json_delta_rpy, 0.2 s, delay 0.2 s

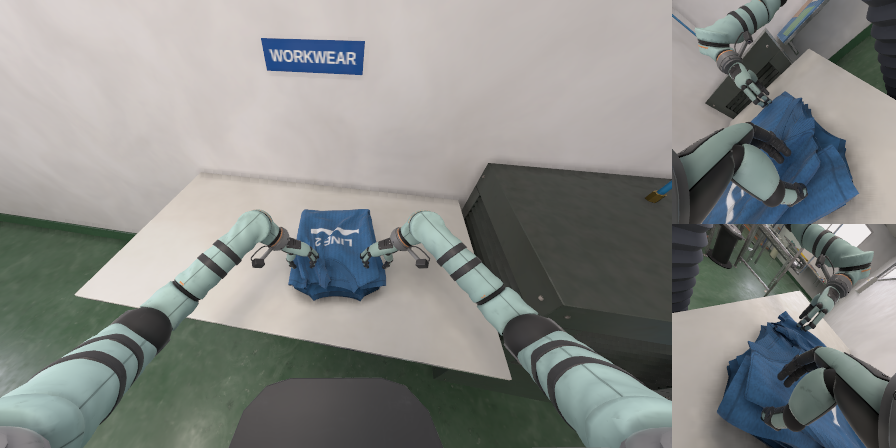R 464 -121 107, 0 0 -100, 14 99 0, 38, tips 12 14 104, 18 64 105, 4 64 105. L 465 99 108, 0 0 -100, -14 99 0, 38, tips 13 -14 104, 18 -64 106, 3 -64 105. Base. Head 0 45. Camera 91 0 687, 68 0 -73, 0 -100 0

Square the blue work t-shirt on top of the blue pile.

{"right": {"position": {"x": -0.7, "y": 0.9, "z": -7.9}}, "left": {"position": {"x": -0.9, "y": -0.4, "z": -7.9}}}
